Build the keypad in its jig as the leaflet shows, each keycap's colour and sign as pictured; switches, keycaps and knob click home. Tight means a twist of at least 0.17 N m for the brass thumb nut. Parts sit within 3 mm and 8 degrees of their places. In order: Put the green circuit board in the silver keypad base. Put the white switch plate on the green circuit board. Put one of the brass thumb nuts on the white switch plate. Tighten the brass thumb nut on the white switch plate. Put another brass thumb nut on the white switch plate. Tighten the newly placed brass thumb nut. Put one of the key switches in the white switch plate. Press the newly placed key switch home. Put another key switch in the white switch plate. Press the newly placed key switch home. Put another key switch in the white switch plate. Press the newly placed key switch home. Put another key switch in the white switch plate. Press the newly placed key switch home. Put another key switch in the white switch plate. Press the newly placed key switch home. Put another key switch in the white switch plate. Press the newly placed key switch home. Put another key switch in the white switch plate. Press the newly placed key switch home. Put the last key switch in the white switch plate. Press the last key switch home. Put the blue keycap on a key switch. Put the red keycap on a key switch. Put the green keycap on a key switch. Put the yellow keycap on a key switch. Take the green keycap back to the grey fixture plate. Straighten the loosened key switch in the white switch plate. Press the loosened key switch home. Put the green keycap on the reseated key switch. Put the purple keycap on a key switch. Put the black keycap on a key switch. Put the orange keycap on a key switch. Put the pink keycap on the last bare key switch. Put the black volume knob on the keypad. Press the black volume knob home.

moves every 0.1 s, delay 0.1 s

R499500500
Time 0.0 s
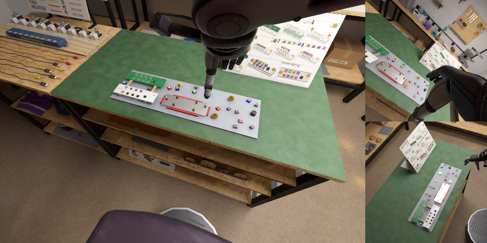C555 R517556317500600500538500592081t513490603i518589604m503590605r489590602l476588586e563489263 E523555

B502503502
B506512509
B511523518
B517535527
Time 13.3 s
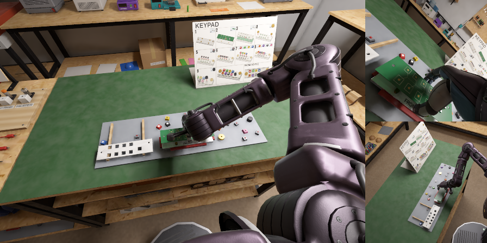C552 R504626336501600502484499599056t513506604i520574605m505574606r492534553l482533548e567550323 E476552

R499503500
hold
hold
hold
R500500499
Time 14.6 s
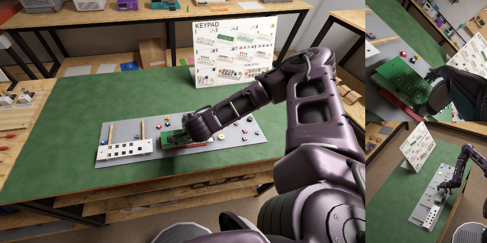C552 R504628336502600502484499599056t513506604i520574605m505574606r492534553l482533548e566551323 E476552

R500500499
hold
hold
hold
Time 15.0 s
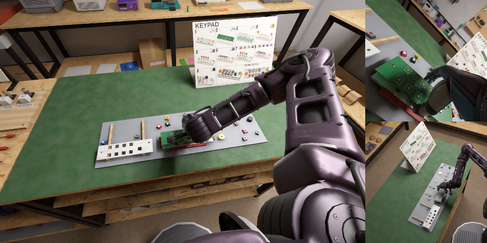C552 R504629336502600502484499599056t513506604i520574605m505574606r492534553l482533548e566552323 E476552

R499502499
R499504499
R499505499
R499504499
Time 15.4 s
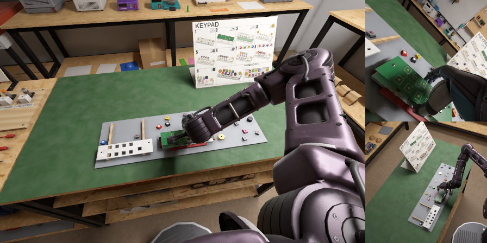C552 R504630336502600502484499599056t513506604i520574605m505574606r492534553l482533548e565552323 E476552

R499503499
R499502499
hold
hold
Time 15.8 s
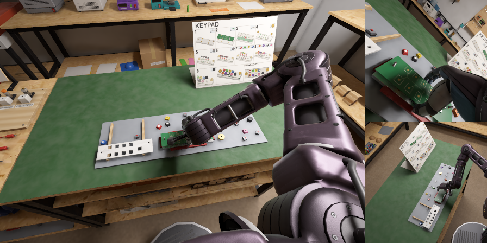C552 R504631336502600502484499599056t513506604i520574605m505574606r492534553l482533548e565553323 E476552

hold
Rt500501500m500499500
Rt501500500m500499500
Rt500498500i500502500m500502500
Rt500496500i500505500m500505500
Rt500495500i500505500m500505500
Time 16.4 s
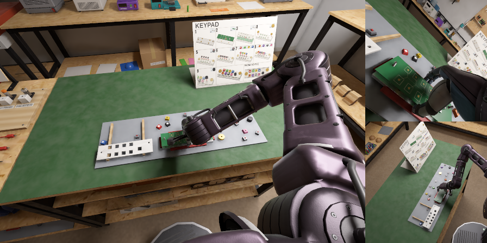C552 R504631336502600502484499599058t513505604i520575606m505575606r492534553l482533548e565553323 E476552

Rt500495500i500502500m500503500r500500501
Rt500497500l500500501
Rt500499500
Rr500500501
Rr500500501l501500501
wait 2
R496495499i500501500
